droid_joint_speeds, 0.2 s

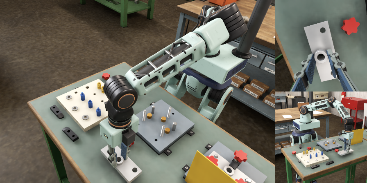R joints -37 68 -52 67 52 68 76, 648 127 918, 0 0 -100, -100 1 0, 31. Torso joints 423. Base. Camera 907 434 1543, -55 -53 -65, -73 68 7

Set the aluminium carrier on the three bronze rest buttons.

[-0.14, -0.34, -0.09, 0.26, -0.15, 0.10, -0.03, 1.00, 0.000, 0.000, 0.000, 0.00]
